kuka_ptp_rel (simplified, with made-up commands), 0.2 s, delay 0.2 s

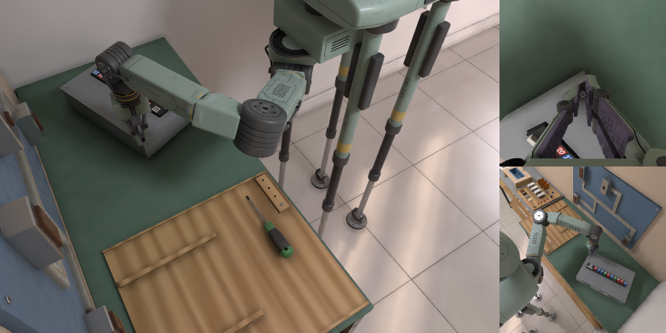R joints -47 111 79 111 67 92 -146, 650 -99 95, 0 0 -100, 98 -20 0, 7. Torso joints 561. Base. Camera 792 679 923, -32 -51 -80, -84 54 -1

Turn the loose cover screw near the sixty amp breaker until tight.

PTP_REL {A1 1.22, A2 -2.99, A3 -2.02, A4 -0.52, A5 2.02, A6 3.27, A7 23.11}
GRIP(0.0)
SET_torso({t1 -1.1})
